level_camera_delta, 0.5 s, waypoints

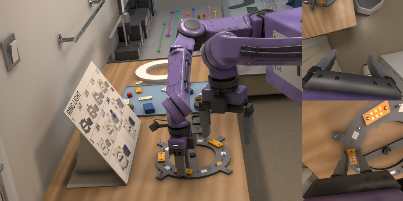R 3 842 1328, 0 100 0, 33 0 94, 33. L 113 587 1054, 0 100 0, 88 0 -48, 94. Base. Camera 868, -5 41 91, 99 12 0

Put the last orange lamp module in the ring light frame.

R478469593500518500507 L500500500 B500500500
